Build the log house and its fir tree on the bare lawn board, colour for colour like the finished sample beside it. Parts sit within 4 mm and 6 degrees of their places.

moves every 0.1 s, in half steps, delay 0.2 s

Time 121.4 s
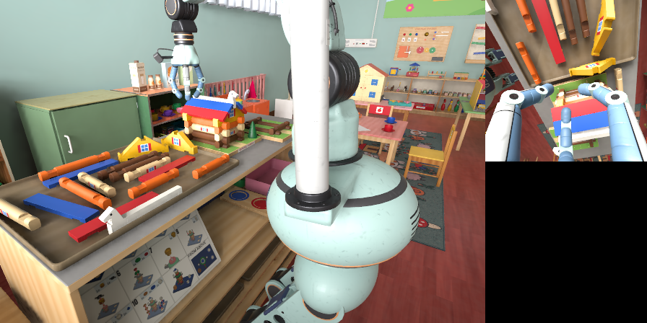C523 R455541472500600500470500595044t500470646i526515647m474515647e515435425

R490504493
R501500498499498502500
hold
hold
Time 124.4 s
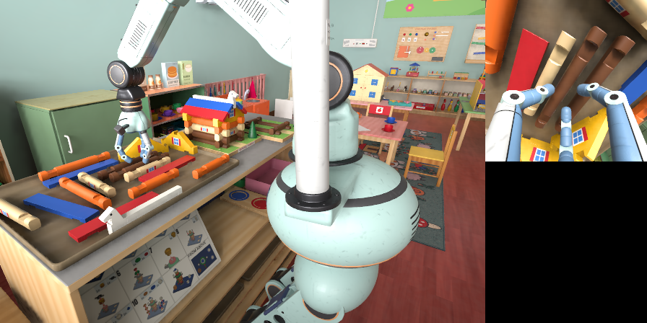C523 R423587448500600500416500554025t500477645i517510644m483510644e480461428

R500514500m493504503
R500512500t500494503i511505504m489505504
Ri508503503m492503503
Rt500499501m498501501
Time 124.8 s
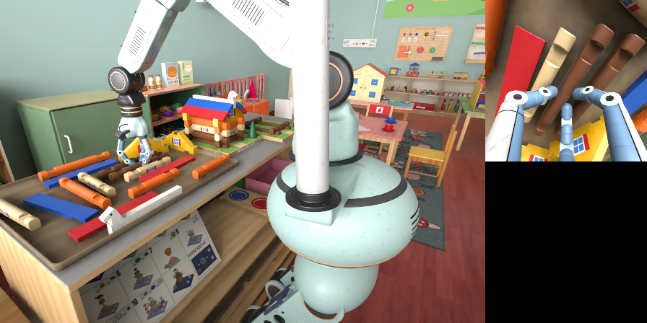C523 R423589448500600500416500554034t500474646i521513646m479513646e479462428

Rt500501500i502500501
Ri499499500
Ri498499499
hold
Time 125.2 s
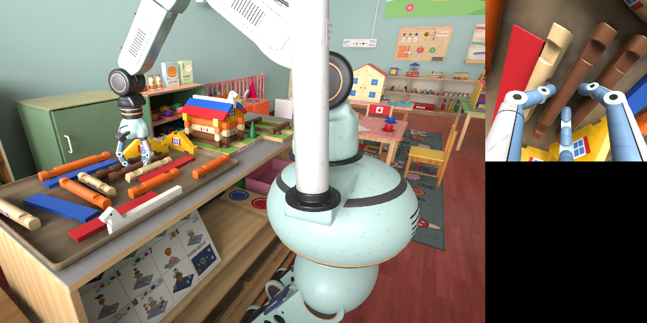C523 R423589448500600500416500554040t500473647i525514648m476514647e479462428

Rt500512500i495498500m504497500
Rt500513500i496498500
Rt500513500
Rt500517497i495496499m504497499
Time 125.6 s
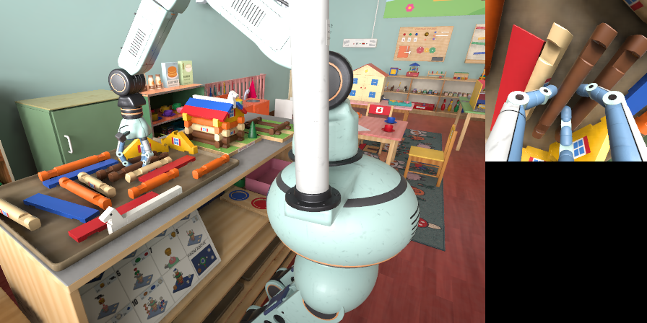C523 R423589448500600500416500554032t500479648i522514648m478514647e479462428

Rt500521493i494493497m507494497
Rt500524489i492489495m508490495
Rt500525486i491485494m509485494
Rt500524484i490481492m510480492
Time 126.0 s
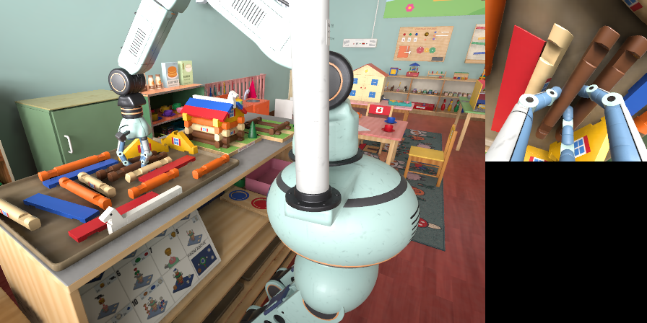C523 R423589448500600500416500554030t500484649i521517648m479517648e479462428

Rt500522485i489477491m511476491
hold
hold
hold
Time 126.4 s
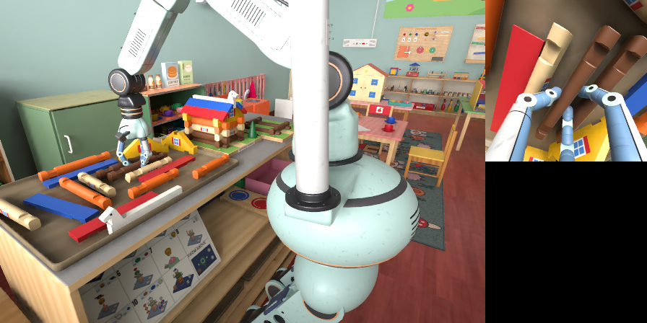C523 R423589448500600500416500554029t500482648i521513647m479514647e479462428

R500488500
R500474500
R500454500
R502436501
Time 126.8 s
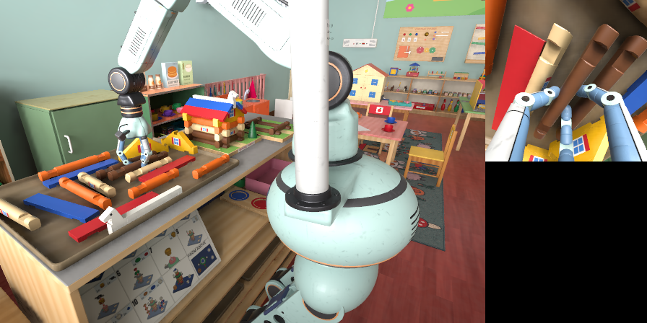C523 R423587448500600500416499554029t500481648i521513647m479512647e480461428

R504416505
R510402507500502500500
R514398512500506500500
R518398517498510499500
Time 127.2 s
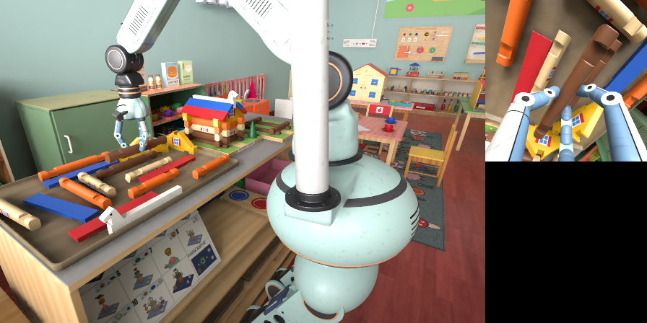C523 R424569449499600501416499555029t500481648i521512647m479512647e488451425

R525400525498516499500
R532404533500522500500
R542416541501528498500
R551426548499530497500
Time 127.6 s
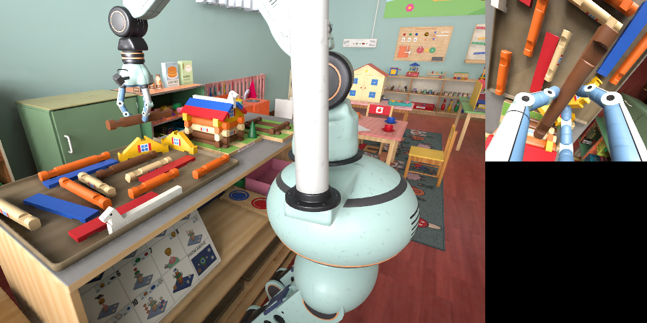C523 R429547454499600500423499564029t500481648i521512647m479512647e500442424

R559440559498530499500
R567454566500532500500
R572472568501532498500
R573484571501530498500
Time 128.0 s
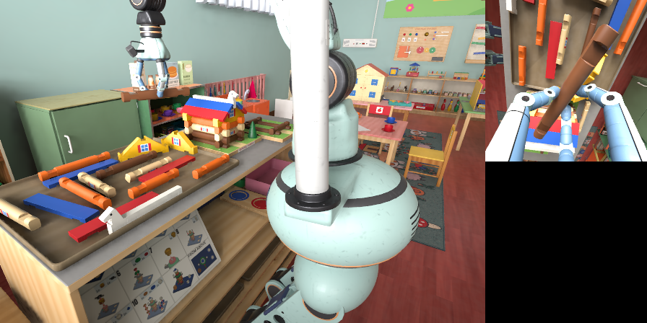C523 R442533467499600500441500581029t500481648i521512647m479512647e511436424

R575490572501530498500
R576492573501532498500
R575492572500532500500
R575492572500530500500
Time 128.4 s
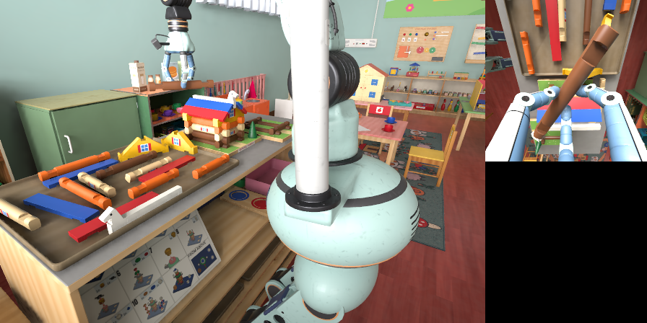C523 R459530483499600500462500592029t500481648i521512647m479512647e518434427

R576492573501530498500
R576492573501532498500
R574492574501532498500
R576492575501530498500
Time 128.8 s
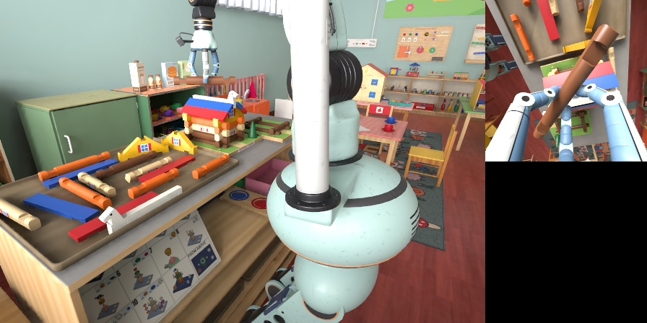C523 R478528501499600500488500599029t500481648i521512647m479512647e522435431

R576492575501530498500
R576492573501530498500
R575492572501532498500
R576494575501532498500
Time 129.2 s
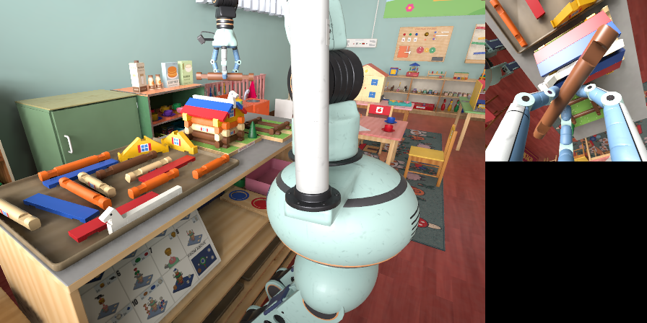C523 R495526517500600500511500599029t500481648i521512647m479512647e525437439

R576506573500530500500
R573520571500530500500
R565540565501532498500
R560560557503532499500
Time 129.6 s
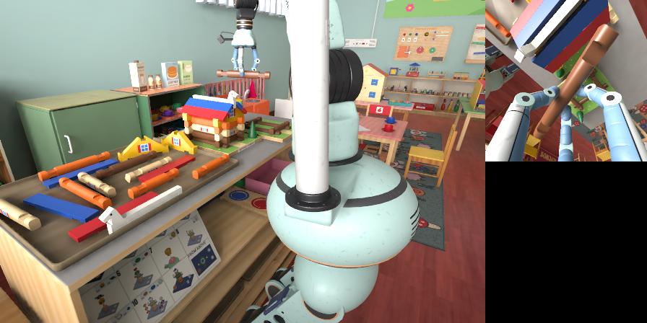C523 R509528531499600499531501595029t500481648i521512647m479512647e528442450

R548576546503526499500
R539588537501522498500
R529596527501518498500
R519600519503512499500
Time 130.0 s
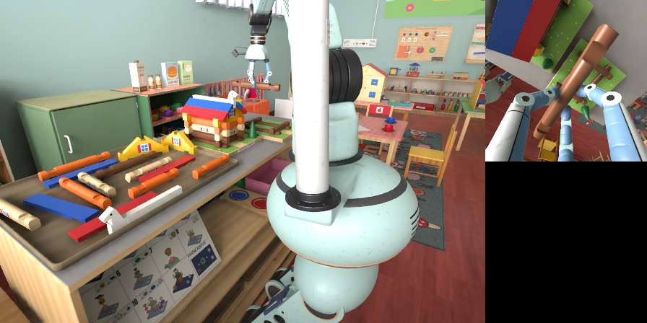C523 R521544542500600499551501586029t500481648i521512647m479512647e531450462

R512602511
R510600507500502500500
R504582505
R502566501
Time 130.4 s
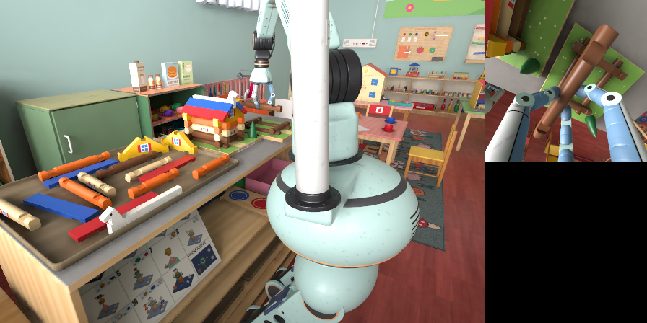C523 R524567545500600500556500583029t500481648i521512647m479512647e531459471

R501542498
R500524500
R500514500
R500508500
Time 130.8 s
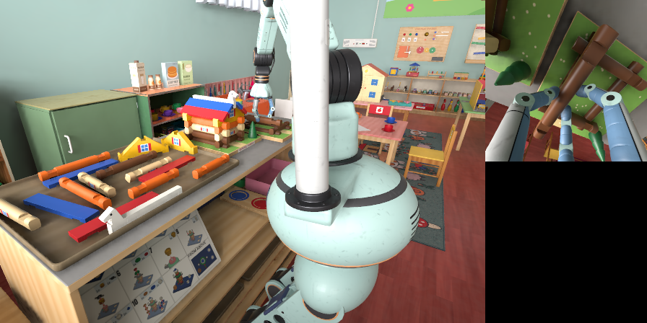C523 R524578546500600500556500583029t500481648i521512647m479512647e531464475

R498504499
hold
R500500500
hold
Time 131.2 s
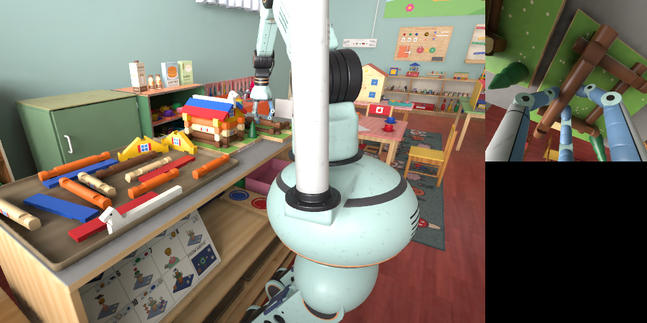C523 R524579546500600500556500583029t500481648i521512647m479512647e530465475

hold
R501500507494498506500
R502502513488498509500
R504504509
R503504504
R498506499
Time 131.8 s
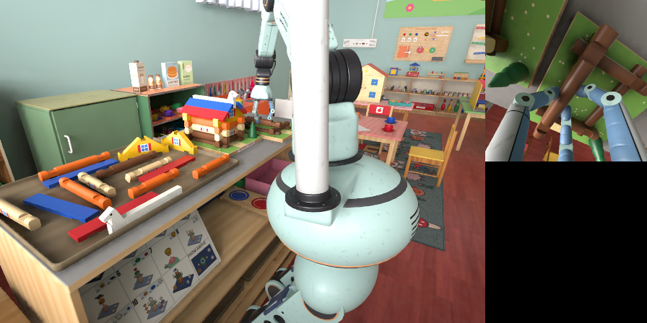C523 R525579547496600494555507583029t500481648i521512647m479512647e532468478

R498508499
R500508500
R502508501
R500508500
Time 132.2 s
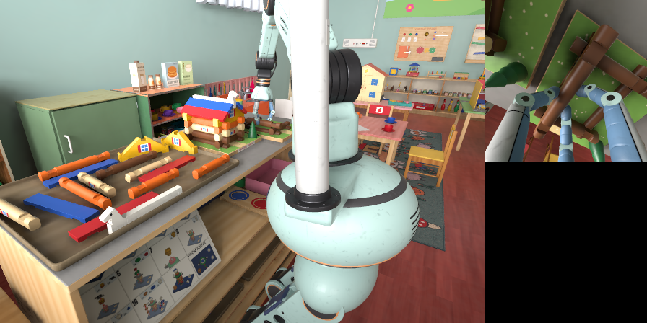C523 R525581547496600494555507583029t500481648i521512647m479512647e532469479

R500508500
R500506500
R500506500
hold
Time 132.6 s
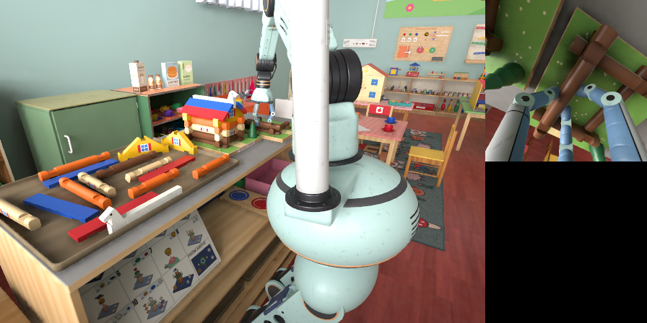C523 R525582547496600495555507583029t500481648i521512647m479512647e532470479

hold
Rt500505499i499499500m501499500
Rt500502500
Rt500499500i501500500m499500500
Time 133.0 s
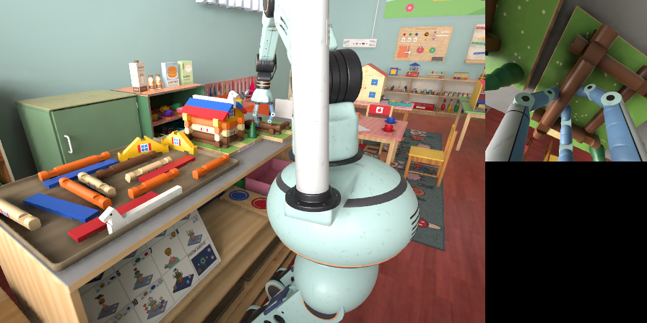C523 R525583547496600495555507583029t500481648i521512647m479512647e532470479

Rt500498499i503501500m497501500
Rt500496499i505502500m495502500
Rt500483497i514506499m486506499
Rt500485498
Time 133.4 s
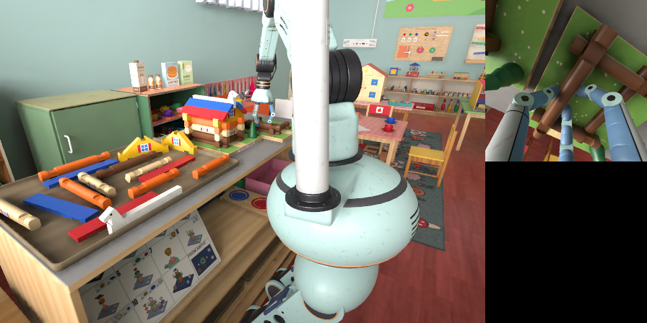C523 R525583547496600495555507583034t500478649i522514647m478514647e532470479

Rt500491499i506502500m494503500
R502500501t500499500i499499500m501499500
Rt500502500
hold
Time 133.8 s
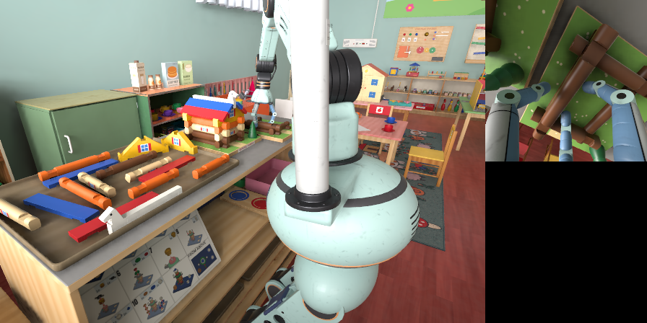C523 R525583547496600495555507583059t500464647i533519647m467519647e532470479

hold
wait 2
R501496503
R501484503
R501468503
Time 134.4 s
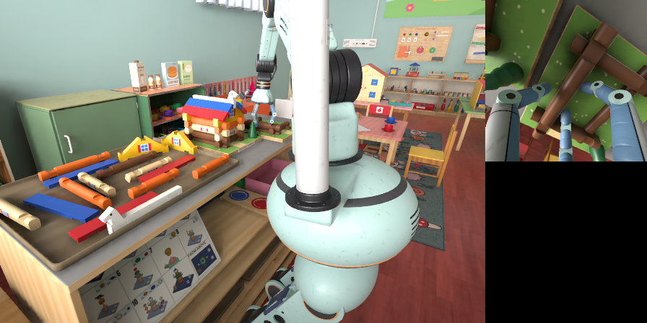C523 R525583547496600494555507583053t500465647i530517647m470517647e532470479

R501446503
R501424503
R499408502
R495398497497498501500
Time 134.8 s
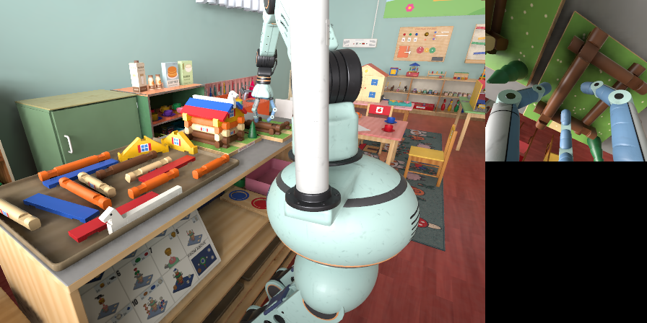C523 R525573548496600495555507583053t500465647i530517647m470517647e533465476

R489394492500492500500
R480396487500488500500
R469406477500482500500
R457412466502476501500
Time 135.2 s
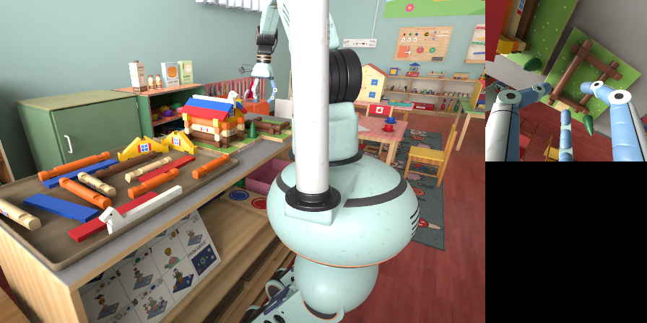C523 R523551547496600495552506585053t500465647i530517647m470517647e533456468

R442432451502472501500
R431452442500470500500
R423476436500468500500
R422496433502468501500
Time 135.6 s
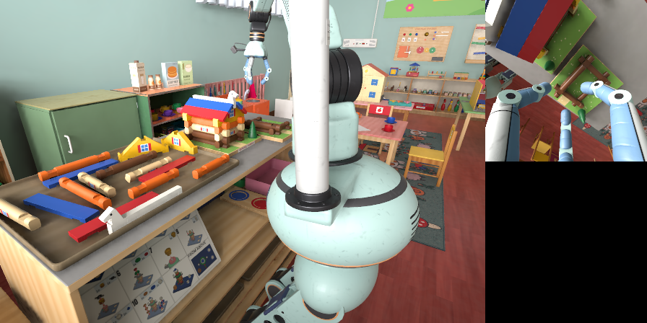C523 R513534538497600496535505594053t500465647i530517647m470517647e529447457

R422510430501468503500
R421514432501470503500
R421516432502470501500
R421516432502468501500
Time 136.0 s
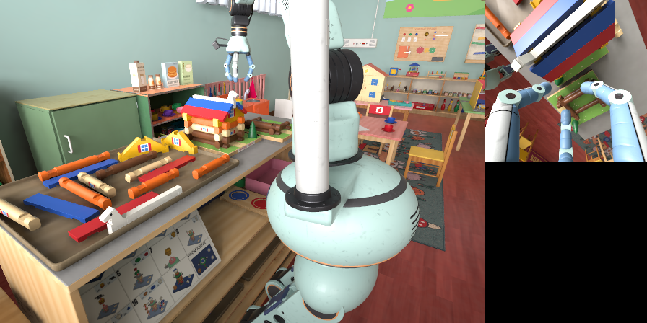C523 R495533523497600496511504599053t500465647i530517647m470517647e523441447

R421516432502470501500
R420516430502468501500
R422516430500468500500
R421518432500470500500
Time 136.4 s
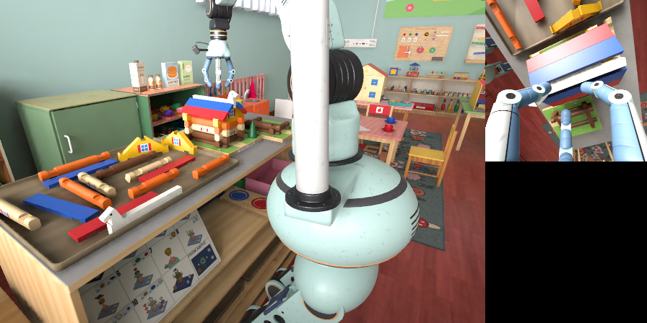C523 R477537508498600498487502599053t500465647i530517647m470517647e518439439

R421518432501470503500
R422516430501468503500
R421516432502468501500
R421516432500468500500
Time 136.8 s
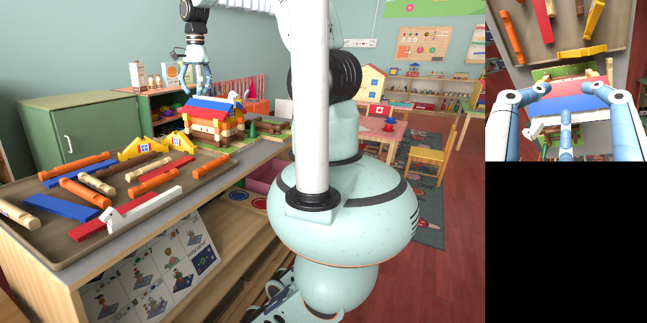C523 R460541493498600498464501593053t500465647i530517647m470517647e512439435

R421516432500468500500
R421516432502470501500
R422520430502470501500
R422524433500470500500
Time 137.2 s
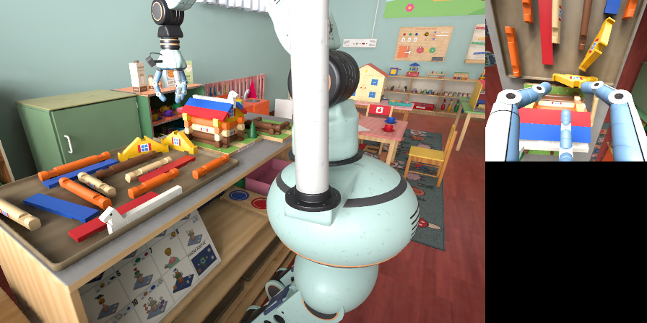C523 R440545475500600499440500580053t500465647i530517647m470517647e504442431

R425534437500468500500
R429544439499470502500
R435558444501474503500
R444572452502480501500
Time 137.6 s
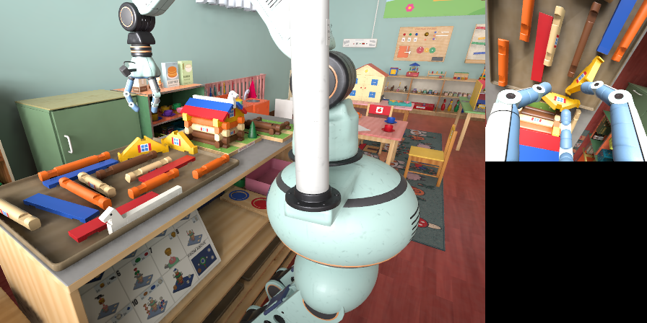C523 R425551463500600500424500565053t500465647i530517647m470517647e493448428

R455586462500486500500
R467592473499492502500
R482584483
R492568493
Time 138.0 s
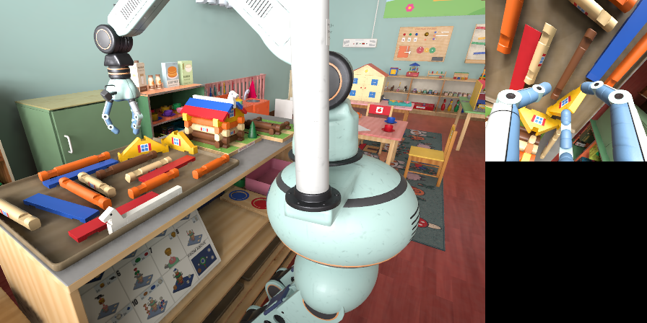C523 R414568453500600500416500554053t500465647i530517647m470517647e481459427

R498546499
R500526500500500500500
R500514500
R500508500
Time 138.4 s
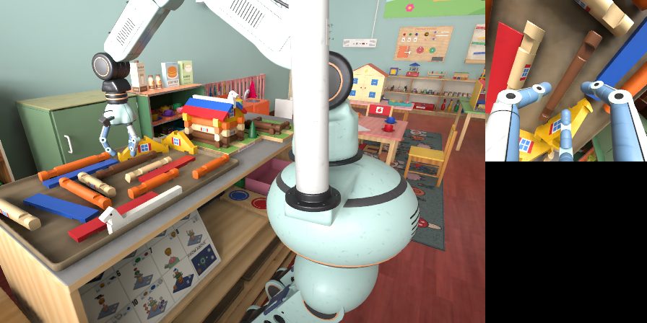C523 R412581451500600500416500554053t500465647i530517647m470517647e477465428

hold
hold
hold
R499512502
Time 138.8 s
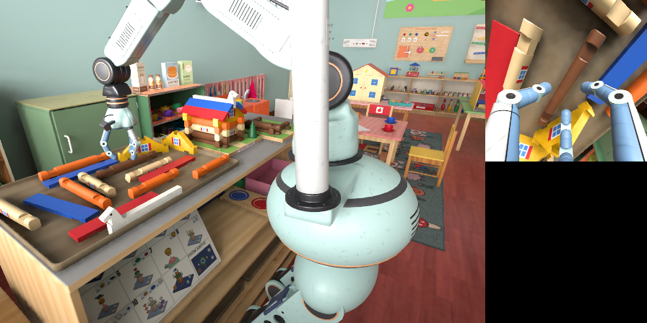C523 R412583451500600500416500554053t500465647i530517647m470517647e476465429

R499524502
R499528502
R500524500
R500522500
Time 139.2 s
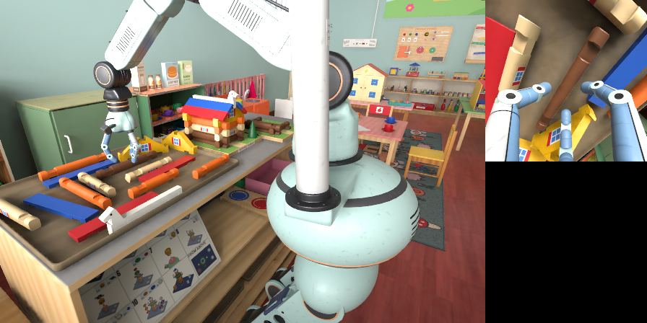C523 R412587451500600500416500554053t500465647i530517647m470517647e475468429

R500518500
R500510500
hold
hold
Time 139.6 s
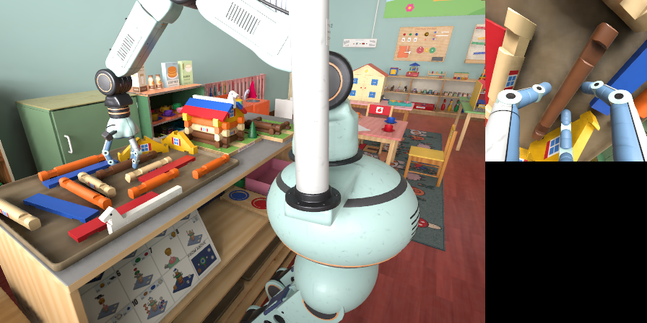C523 R412590451500600500416500554053t500465647i530517647m470517647e474470430

hold
Rt500516501i490494500m510494500
hold
Rt500517500i491495500m509495500
Rt500512499
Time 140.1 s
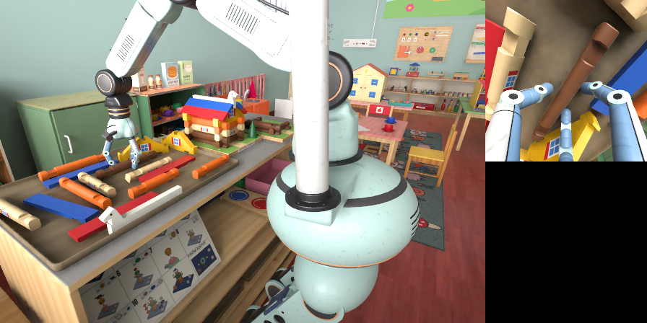C523 R412590451500600500416500554034t500478648i523513647m477513647e474470430

Rt500518496i495497499m505497499
Rt500523493i493494498m507494498
Rt500526489i491490497m509490497
Rt500526486i490485495m510485495
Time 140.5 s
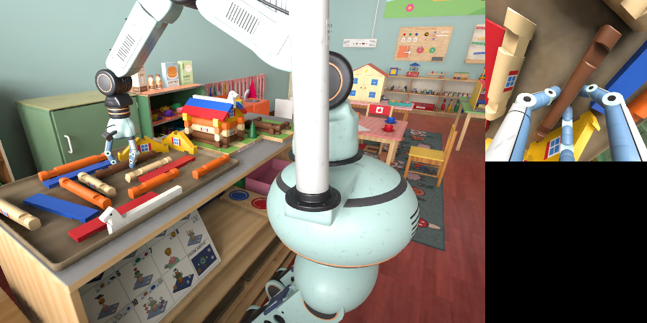C523 R412590451500600500416500554031t500485649i521517648m479517648e474470430

Rt500524484i489479493m511479493
Rt500521485i489475490m511475490
hold
hold
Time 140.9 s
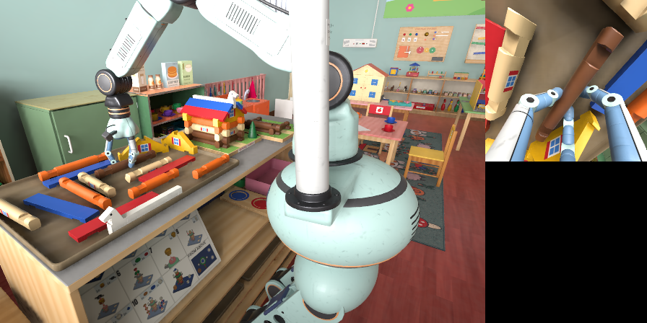C523 R412590451500600500416500554029t500484648i521516648m479516648e474470430

R500488500
R500474500
R503454504
R504442505
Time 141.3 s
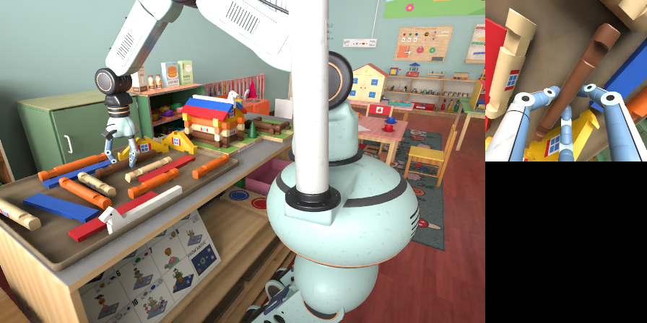C523 R412586451500600500416500554029t500481648i521512647m479512647e475468429

R504458502
hold
R500500500
hold
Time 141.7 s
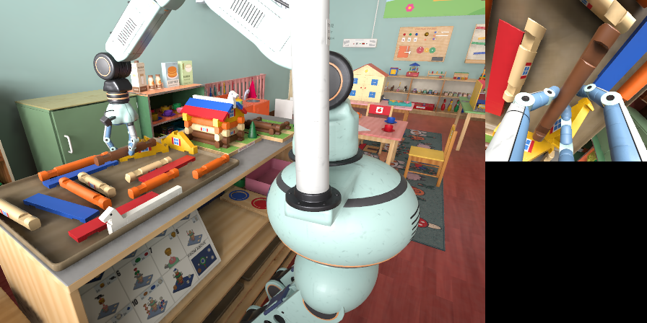C523 R413579452500600500416500554029t500480648i521512647m479512647e478464429

R500496500
R504472505500498500500
R512446511
R526424523500494500500
